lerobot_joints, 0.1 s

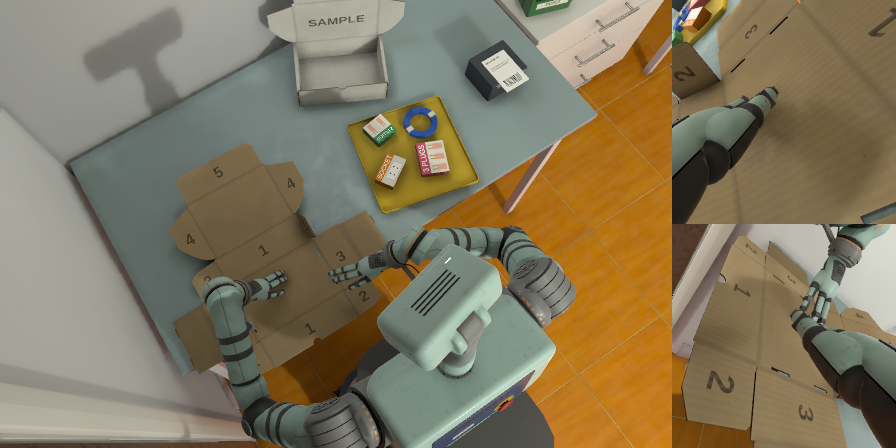R joints 32 28 -39 135 69 -101 40, 342 -17 833, 2 7 -100, 47 88 7, 25, tips 47 87 62, 22 121 82, 4 129 86. L joints 28 28 -1 107 103 -131 -3, 451 236 788, -2 18 -98, -21 96 18, 25, tips 46 -87 63, 23 -120 81, 3 -128 86. Torso joints 194. Base. Camera 46 227 2256, 30 -17 -94, -55 -84 -2
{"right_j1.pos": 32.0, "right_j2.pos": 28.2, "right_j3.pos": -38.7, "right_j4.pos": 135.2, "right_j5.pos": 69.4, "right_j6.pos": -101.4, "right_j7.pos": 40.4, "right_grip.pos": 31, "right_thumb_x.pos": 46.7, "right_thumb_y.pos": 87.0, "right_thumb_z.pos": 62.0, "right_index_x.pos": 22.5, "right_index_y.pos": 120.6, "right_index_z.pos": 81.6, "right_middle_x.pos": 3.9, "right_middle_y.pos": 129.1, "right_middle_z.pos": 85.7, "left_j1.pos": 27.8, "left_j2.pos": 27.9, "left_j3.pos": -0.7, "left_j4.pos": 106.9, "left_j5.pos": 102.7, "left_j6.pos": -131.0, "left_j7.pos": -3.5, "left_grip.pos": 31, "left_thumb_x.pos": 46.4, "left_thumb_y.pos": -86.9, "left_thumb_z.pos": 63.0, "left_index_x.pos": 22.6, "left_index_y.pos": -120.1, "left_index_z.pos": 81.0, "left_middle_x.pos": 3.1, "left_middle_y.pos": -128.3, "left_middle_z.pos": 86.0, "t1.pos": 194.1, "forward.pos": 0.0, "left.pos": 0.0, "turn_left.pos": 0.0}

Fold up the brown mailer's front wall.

{"right_j1.pos": 18.8, "right_j2.pos": 29.7, "right_j3.pos": -40.5, "right_j4.pos": 139.8, "right_j5.pos": 58.8, "right_j6.pos": -86.3, "right_j7.pos": 25.2, "right_grip.pos": 31, "right_thumb_x.pos": 47.3, "right_thumb_y.pos": 86.9, "right_thumb_z.pos": 62.7, "right_index_x.pos": 22.5, "right_index_y.pos": 120.7, "right_index_z.pos": 81.8, "right_middle_x.pos": 3.9, "right_middle_y.pos": 129.0, "right_middle_z.pos": 85.9, "left_j1.pos": 30.8, "left_j2.pos": 29.5, "left_j3.pos": -4.0, "left_j4.pos": 102.0, "left_j5.pos": 104.2, "left_j6.pos": -134.0, "left_j7.pos": -6.3, "left_grip.pos": 12, "left_thumb_x.pos": 46.2, "left_thumb_y.pos": -86.7, "left_thumb_z.pos": 63.1, "left_index_x.pos": 23.1, "left_index_y.pos": -120.8, "left_index_z.pos": 81.1, "left_middle_x.pos": 4.3, "left_middle_y.pos": -99.5, "left_middle_z.pos": 106.7, "t1.pos": 193.4, "forward.pos": 0.0, "left.pos": -0.1, "turn_left.pos": 0.0}
